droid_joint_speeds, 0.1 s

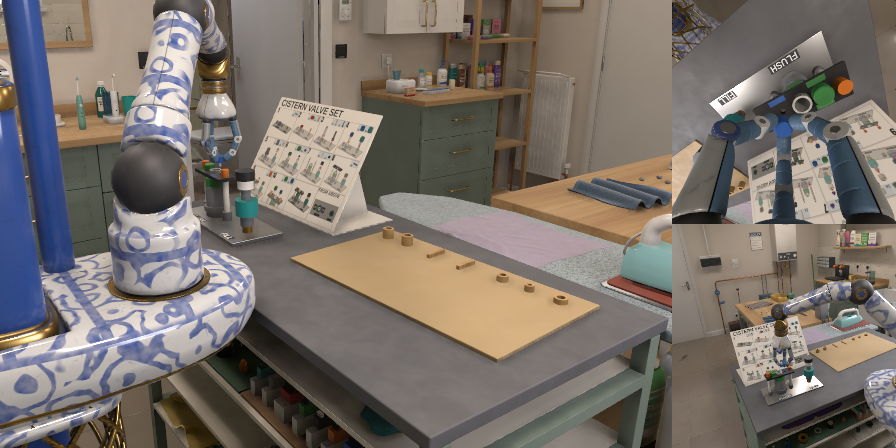R joints -52 39 6 70 -4 70 28, 380 459 167, 1 0 -100, 87 50 1, 16, tips 0 -16 146, 13 8 146, -15 8 146. Torso joints 585. Base. Camera -250 -947 503, 54 78 -32, 82 -57 0

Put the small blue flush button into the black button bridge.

[0.00, 0.00, 0.00, 0.05, 0.00, -0.05, 0.00, 0.99, 0.000, -0.022, 0.007, 0.032, 0.020, 0.023, -0.023, 0.004, 0.019, 0.000, 0.000, 0.000, 0.00]
